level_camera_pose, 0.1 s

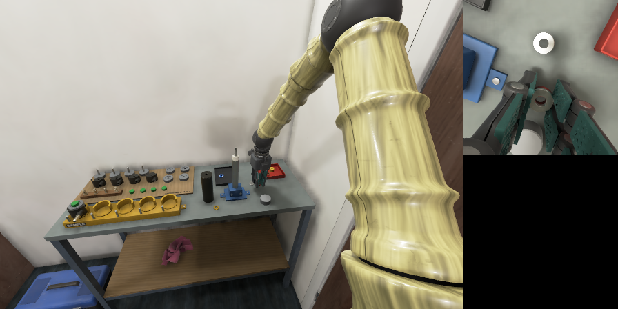R 129 561 698, 0 100 1, 96 0 28, 21. Head -25 31. Camera 618, 0 51 86, 100 0 0
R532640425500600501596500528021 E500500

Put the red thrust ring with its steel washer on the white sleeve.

R530627424500600501596500528013
